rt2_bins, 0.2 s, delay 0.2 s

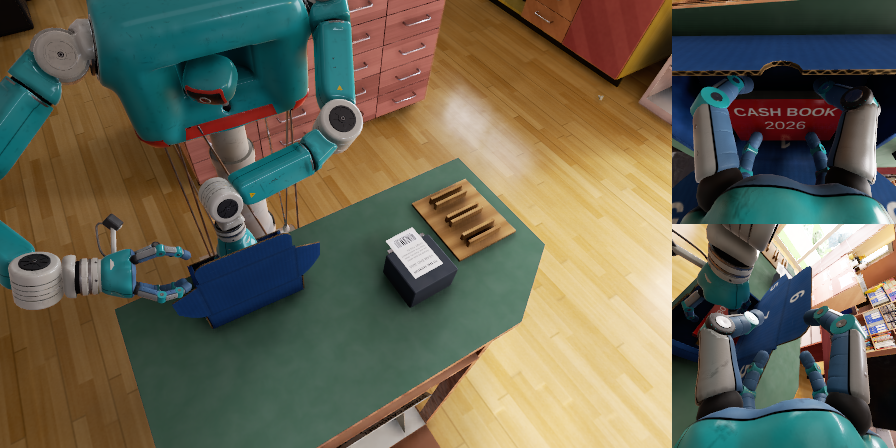R 484 -203 232, 12 93 -33, 99 -10 8, 60, tips 0 -37 123, 36 0 123, 0 37 123, -36 0 123. L 428 -94 45, 24 1 -97, -70 69 -17, 83, tips 0 48 123, 49 0 123, 0 -49 123, -49 0 123. Base. Camera 954 -132 918, -53 26 -81, 43 90 1

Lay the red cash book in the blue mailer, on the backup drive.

0 128 128 128 128 128 128 133 128 128 128 128 128 128 128 128 128 128 128 128 128 128 128 128 128 128 84 128 128 128 128 128 128 128 128 128 128 128 128 128 128 128
